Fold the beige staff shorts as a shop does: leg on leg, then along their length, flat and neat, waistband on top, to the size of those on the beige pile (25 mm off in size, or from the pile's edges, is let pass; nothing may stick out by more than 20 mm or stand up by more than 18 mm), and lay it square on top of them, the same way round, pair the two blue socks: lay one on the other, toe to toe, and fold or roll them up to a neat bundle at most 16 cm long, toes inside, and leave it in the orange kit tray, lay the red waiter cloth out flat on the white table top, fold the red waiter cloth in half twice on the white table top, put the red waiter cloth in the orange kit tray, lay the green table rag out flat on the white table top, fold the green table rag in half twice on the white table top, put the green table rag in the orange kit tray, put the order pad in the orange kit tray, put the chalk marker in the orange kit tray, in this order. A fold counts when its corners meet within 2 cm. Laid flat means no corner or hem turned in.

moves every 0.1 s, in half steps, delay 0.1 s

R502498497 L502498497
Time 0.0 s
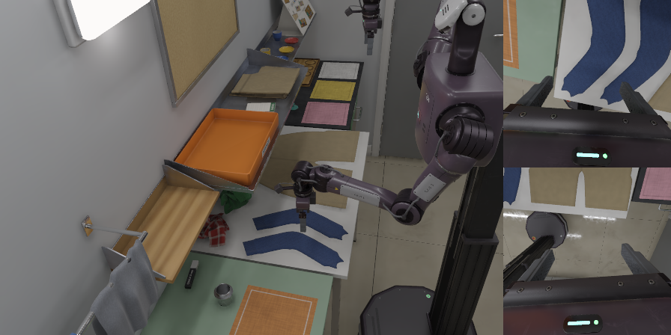C537 R605689693500600499513501599110e664614644 L522791552500600500513500599110e600741506

L500498493
L495496478500494504500
L486492451497486512500
L477488422494478517500
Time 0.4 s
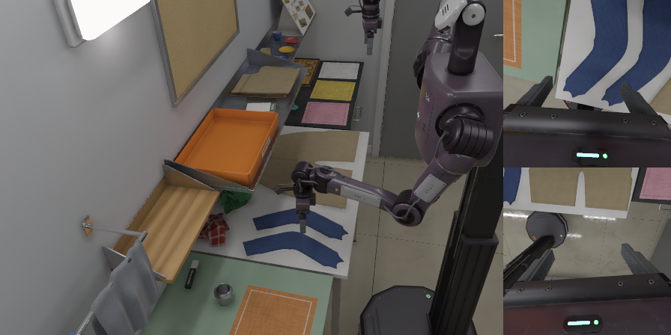C537 R605689693500600499513501599110e664614644 L521790549498600499509501600110e600742505

L473478399492472524500
L473466384494468529500
L477454382493468534500
L483442386492470535500
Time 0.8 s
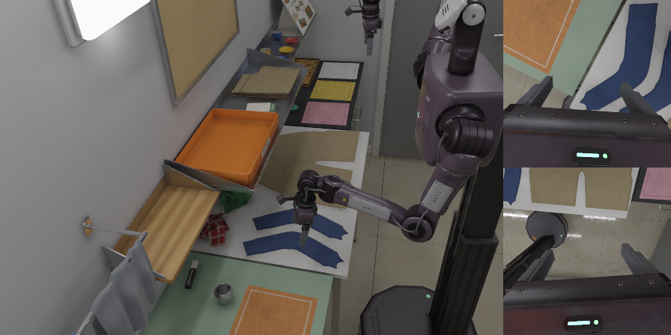C537 R605689692500600499513501599110e664614644 L515785526479598492487505599110e604744490

L491434400493474534500e526490408
L497434418496480533500
L503438438498486529500
L506448457498490522500
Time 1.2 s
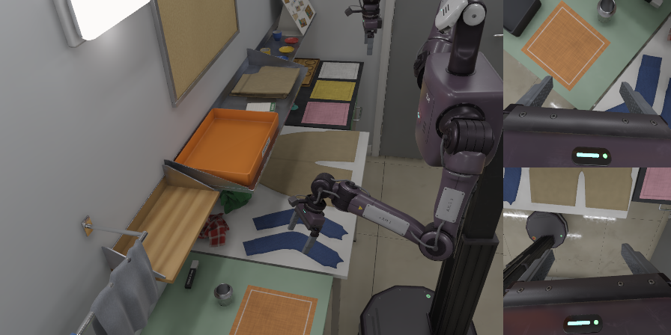C537 R605689693500600499513501599110e664614645 L512770506457589483468503595110e609742469

L507462474499494516500
L504480486
L501492494
hold
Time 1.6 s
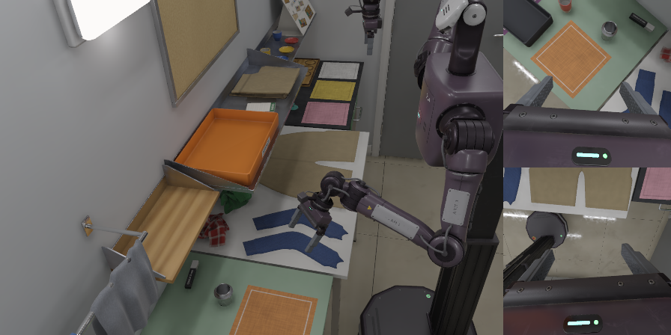C537 R605689693500600499513501599110e664614645 L513763501449584481465500594110e612739460

L501500498499500502500
L504500498
hold
R502500497500498500500
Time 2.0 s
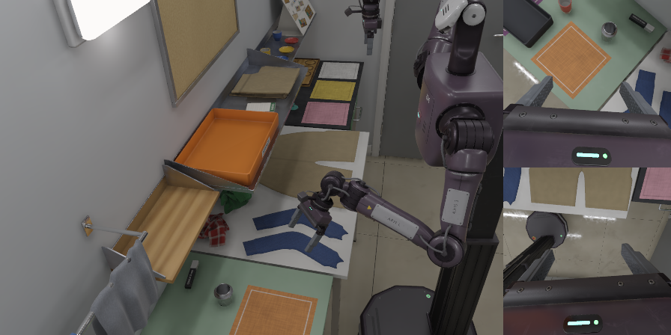C537 R605689693500600499513501599110e664614645 L513763502449584481465500594110e612738459

R498508499500496500500
R493518500501492498500
R487526502501488498500
R483534501500484500500
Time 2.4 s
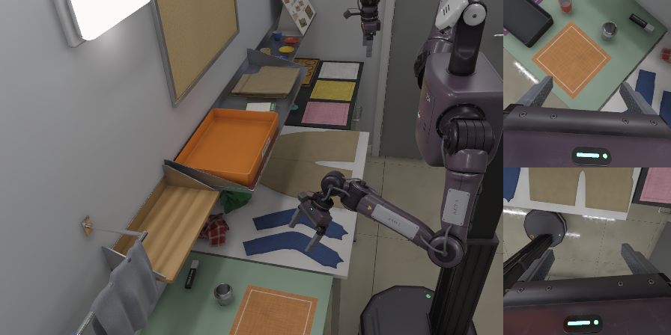C537 R603692693501600499508501600110e663615646 L513763502449584481465500594110e612738459

R478542501500480500500e488522530
R476550501503476499500e485526535
R469560500502472501500e481530538
R464568494501470503500e479534541
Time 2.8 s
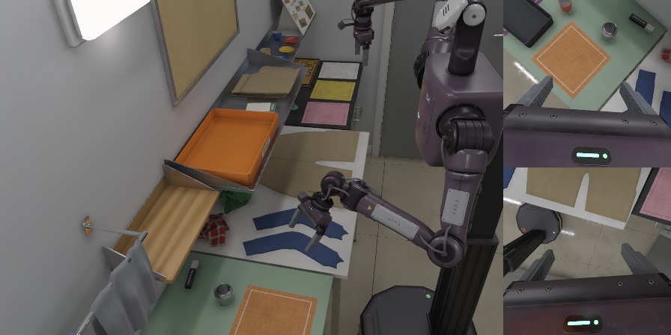C537 R598702694501600500492500600110e661619652 L513763502449584481465500594110e612739459

R458576488501468503500e477538545
R454584483502466504500e474544545
R449590476500464507500e474552545
R446592466499462509500e474560545
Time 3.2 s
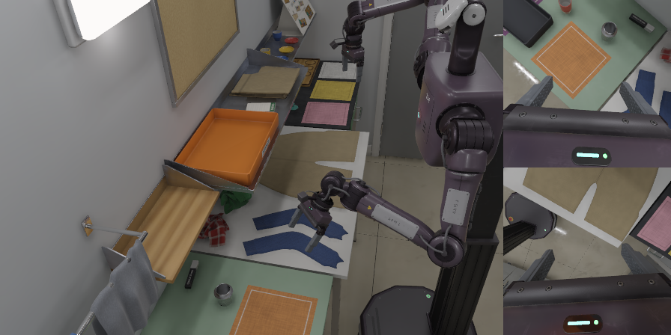C537 R588721692499600500467499594110e656627661 L513764502449584481465500594110e612738459

R444596458500462512500e474566545
R441600447499462516500e475572541
R438598436498464518500e477578537
R439596424497466520500e476588535
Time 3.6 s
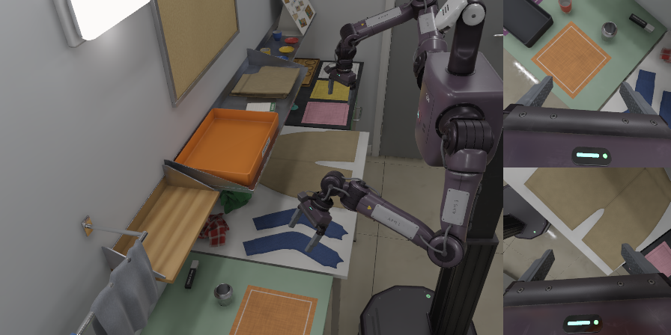C537 R574743682490599498441496581110e650641671 L513764502449584480465500594110e612738459

R438592414497470524500
R439586405498474527500
R442578396498476527500
R445568391497480528500
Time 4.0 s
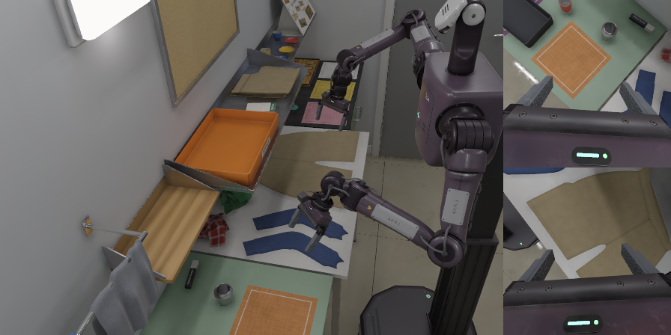C537 R560763663474596491426486566110e646661677 L513763502449584480465500594110e612738459

R449560388497486528500
R454548392498492527500e497612489
R460538393496498526500e505612480
R467528397497504524500e509608470
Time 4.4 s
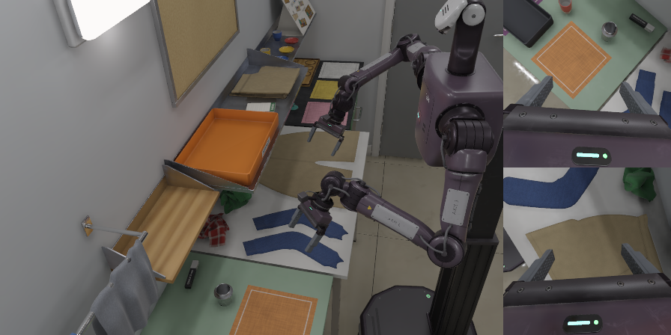C537 R548776640456589486425472559110e644685677 L513764502449584480465500594110e612738459

R472518405498508522500e512604462
R479512412498512518500e514600455
R487508422497516512500e518594448
R494504430496520510500e521588440
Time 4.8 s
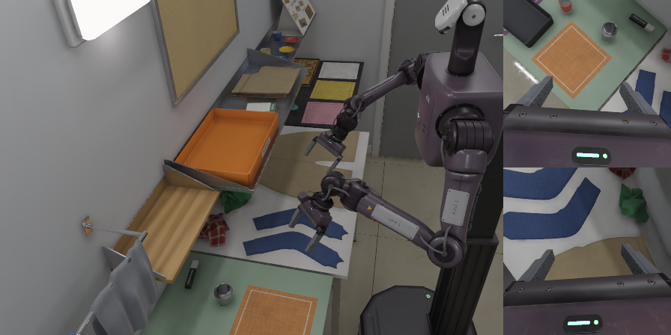C537 R542781620443581488434463565110e647707669 L513763501449584480465500594110e612739459

R501502442497522505500e525582433
R508500449496522500500e525574429
R516500456496524495500e524564428
R521502462496526491500e525558426
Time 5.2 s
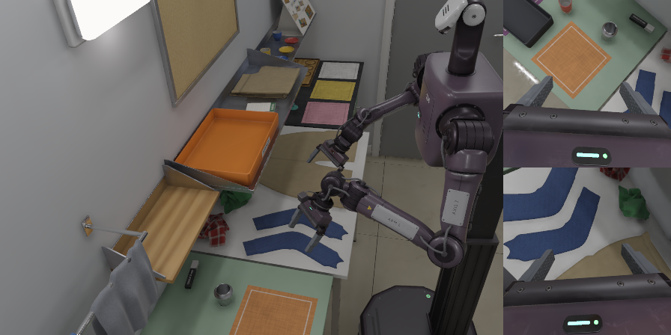C537 R543781607440580496446464576110e652725655 L513763501449584481465500594110e612739459

R528504466496524488500e524550423
R532504471495522485500e526542424
R536504473492522483500e522534427
R539504475493520481500e521528428
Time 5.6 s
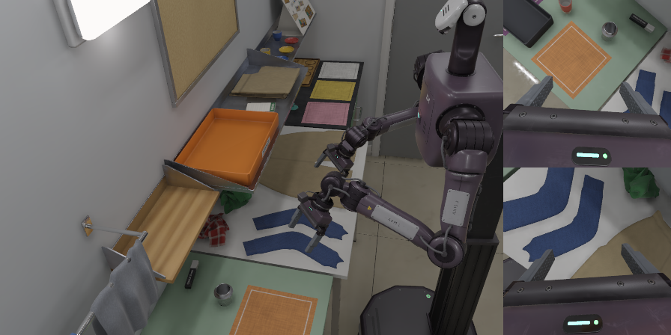C537 R549782600449586502458472586110e658736638 L513763501449584481465500594110e612739459

R541504476491518480500
R542504474491516480500
R541502476491514480500
R537500478490512482500
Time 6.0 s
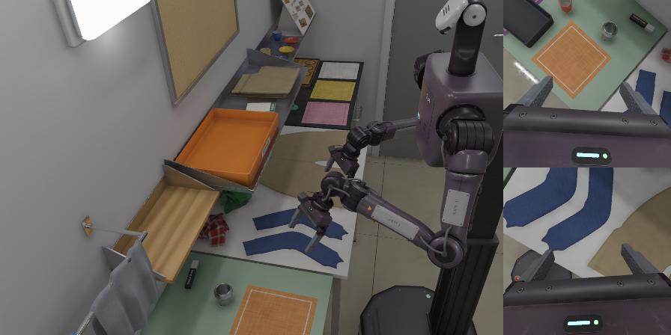C537 R557783594462593502466484593110e663740624 L513763501449584481465500594110e612739459

R536500480492510483500
R533500481492508486500e509504459
R527500484491506488500e506502464
R523498486493506489500e503502469
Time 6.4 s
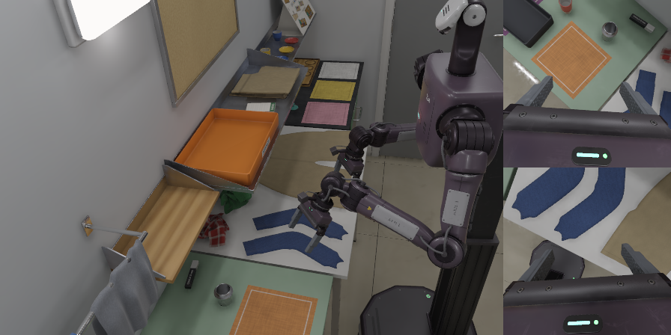C537 R564783590474596498472495596110e666742612 L513764501449584481465500594110e612739459

R519498488496504491500e500502477
R513498494497502493500e500500486
R508500498e501500491
R506500499498502499500e499502494
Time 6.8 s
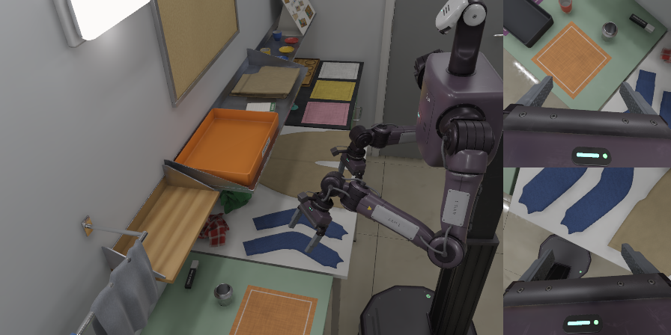C537 R568783588480598495474500597110e667742607 L513763501449584481465500594110e612738459

hold
R502498501500500500500
hold
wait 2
R504500500
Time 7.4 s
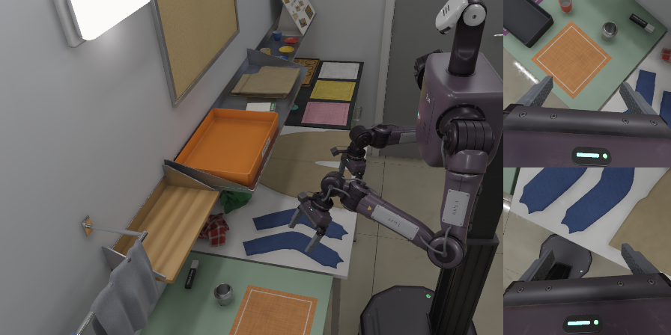C537 R568783588480598495475500597110e667742607 L513764501449584481465500594110e612739459

hold
R503498502
hold
hold
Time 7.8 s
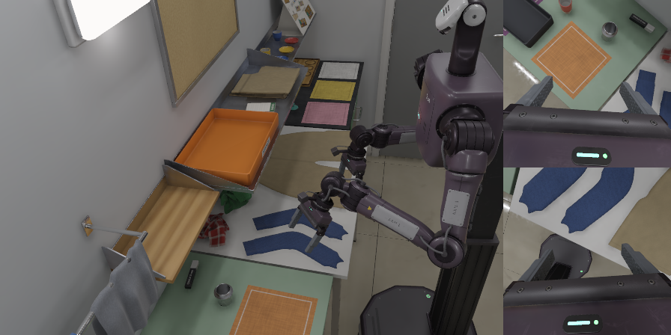C537 R568783588480598495475500597110e667742607 L513764501449584481465500594110e612739459

hold
R511492467499498502491 L501500498500500500491
R519484432499496502482 L501502498500500500482
R523482420501494503500
R523482420499496502473 L500502500500498500473
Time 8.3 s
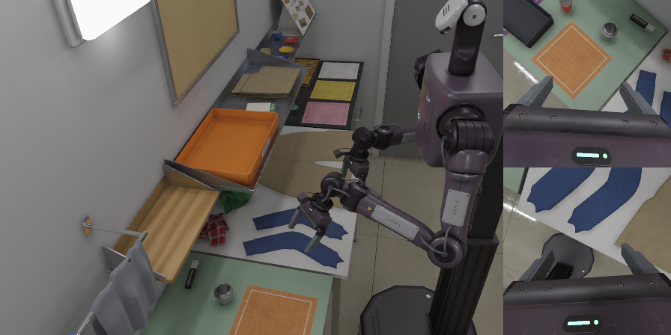C537 R570781580480598494473500596110e666742613 L513764501449584481465500594110e612739459

R523482420499496502500
R523482418499494502471 L501502498500500500490
R523482418 L502502497
R524480419497496501490 L501502498500500500491
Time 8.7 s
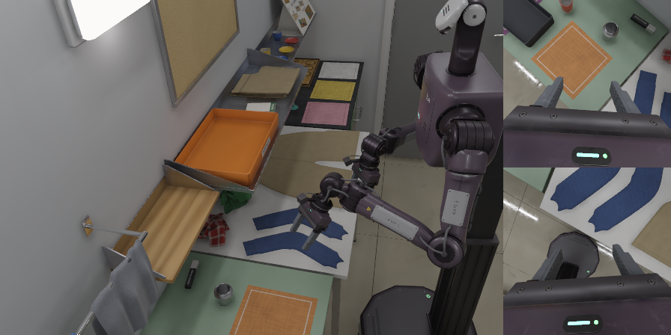C537 R574778563478597494470499595074e654743623 L513764501449584480464500593073e612739459

R524480419498494503500 L501502498
R524482419498494503491 L503502499500498500491
R522482422 L503502499
R520482426497496501500 L500500500
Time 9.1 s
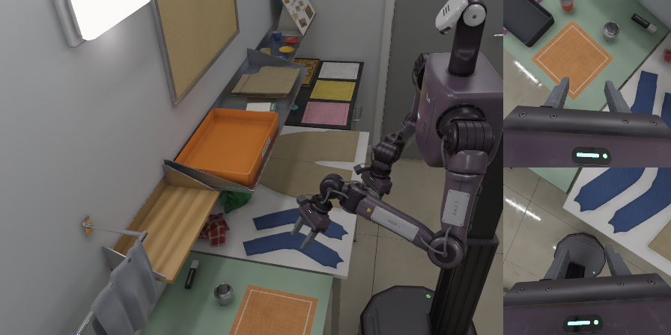C537 R579774545477597493466499594055e640745622 L513765500449584480463500593055e612739460

R514488455
R507496485e507504481
R504500500500498500491e519504484 L503498502500500500491
R511494479e498502477
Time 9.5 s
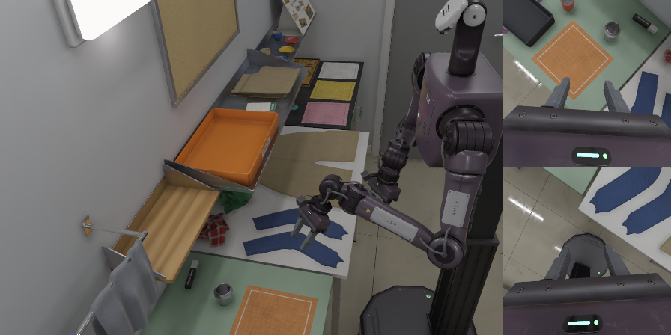C537 R582772534476597491465500594055e635746616 L512766500450584480463500593055e612739460

R517486447499498502500e469502462 L502500501
R513488449499496502500e471502468 L501502498
R508494476e489502484
Re500500496
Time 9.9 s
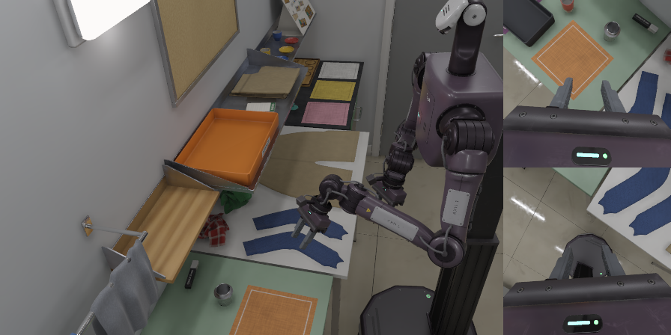C537 R584770526476597491463500593046e631746610 L512766500450584480463500593046e612739460

hold
hold
hold
L502498501
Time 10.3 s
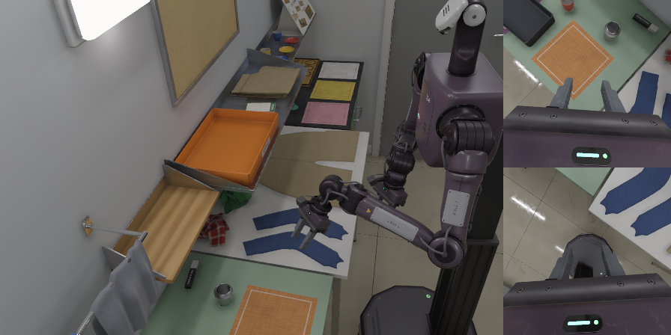C537 R584770526476597491462500593046e631746609 L512766500450584480463500593046e612739460

L503498502
hold
hold
hold
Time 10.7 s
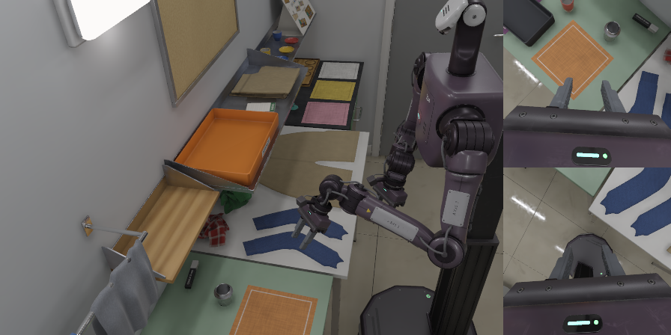C537 R584770525476597491462500593046e631746609 L512766500450584480463500593046e612739460

R502504504 L503502502
R503512502e501514498 L503510502e500514500
R502524501e501528498 L503522502e499528502
R502534501e501538498 L502534501e499538502
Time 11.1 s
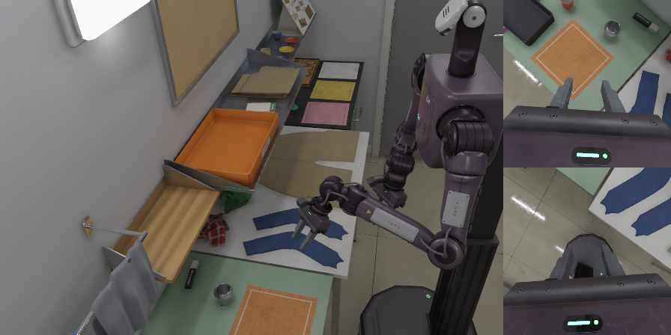C537 R584772526476597490462500593046e631747609 L512768500450584480463500593046e612740460

R502542501e500540500 L502544501e500540500
R503550502e501540503 L503550502e500540500
R502546504e501540503 L503542502e500540500
R502542501e500540500 L502540501e499540502
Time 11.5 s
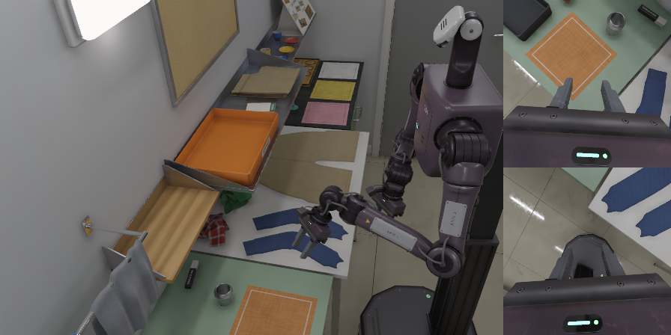C537 R584782526476597491463500593046e631756610 L513778500450584480463500593046e612748459

R502536501e501540498 L502536501e499540502
R502536501e501540498 L502536501e499540502
R503536502e501540498 L502536501e497540501
R503538502e501540498 L502538504e497540501
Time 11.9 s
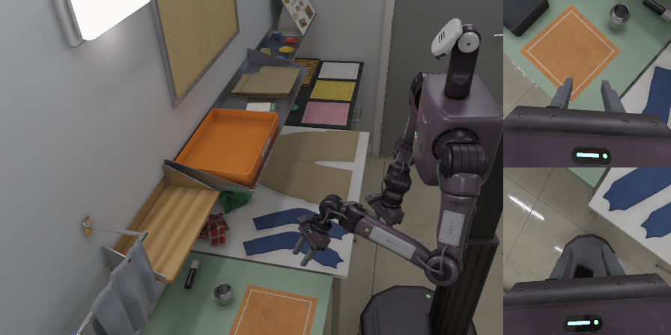C537 R584791526476597491462500593046e631765610 L512787500450584480463500593046e612757459

R502540501e501540498 L501538503e499540502
R502538501e501540498 L502536501e499540502
R502536501e501540498 L503536502e499540502
R503536502e501540498 L503534502e499540502
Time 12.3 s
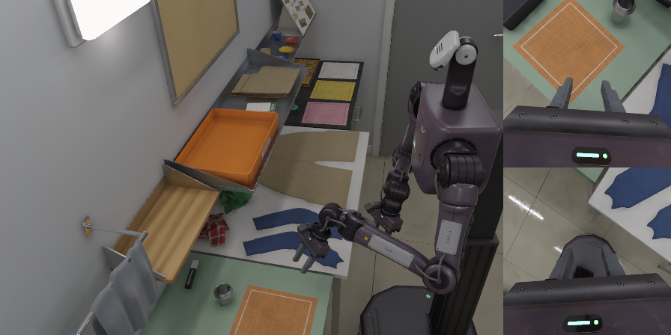C537 R584799525476597490462500593046e631773610 L512796500450584480463500593046e612766459

R503538502e501540498 L502536501e499540502
R502538501e501540498 L502538501e499540502
R502538501e501540498 L502536501e497540501
R502536501e501540498 L503536502e497540501
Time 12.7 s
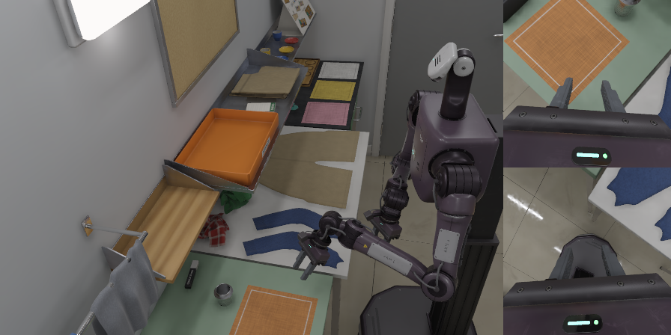C537 R584808525476597491462500593046e631782610 L512804500450584480463500593046e612775459

R502532501e500540496 L503532502e497540501
R502522501e501536494 L502522501e498536503
R503510502e500520496 Le498520503
Re501506498
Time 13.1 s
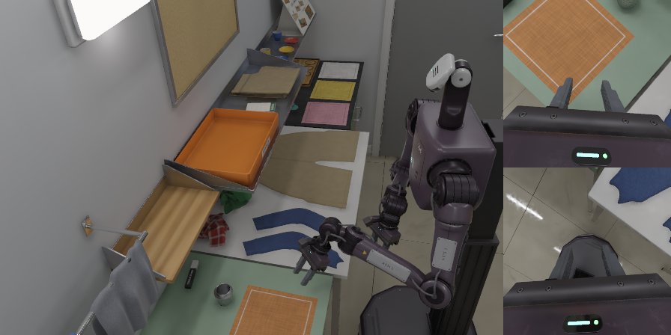C537 R584814525476597490462500593046e631791609 L512811500450584480463500593046e612783460

L503500502
hold
hold
hold
